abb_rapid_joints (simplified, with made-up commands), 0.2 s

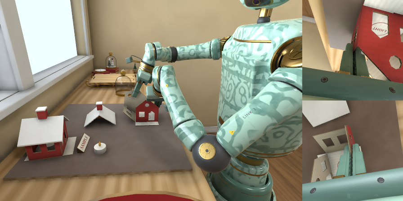R joints 86 30 -77 107 95 -110 -79, 537 -94 111, 38 4 -92, 14 -99 1, 3. L joints 51 14 -51 111 88 -102 20, 431 -60 76, 8 -61 -78, 99 14 -1, 3. Torso joints 285. Base. Camera 445 644 382, 2 -93 -38, -100 -3 3
T_ROB_R: MoveAbsJ [85.9,29.9,-77.2,107.5,94.9,-110.1,-78.5], v10, fine, tool0;
T_ROB_R: g_MoveTo 2.9;
T_ROB_L: MoveAbsJ [50.8,14.0,-50.6,111.5,88.1,-101.8,19.6], v10, fine, tool0;
T_ROB_L: g_MoveTo 2.7;
Set_torso [285.1];
Set_base [0.0,0.0,0.0];

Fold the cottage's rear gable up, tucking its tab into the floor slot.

T_ROB_R: MoveAbsJ [87.5,30.8,-79.2,109.0,104.6,-112.9,-76.0], v200, fine, tool0;
T_ROB_R: g_MoveTo 3.8;
T_ROB_L: MoveAbsJ [50.7,13.8,-50.7,110.9,87.8,-101.9,19.2], v20, fine, tool0;
T_ROB_L: g_MoveTo 4.2;
Set_base [0.0,-0.2,0.0];
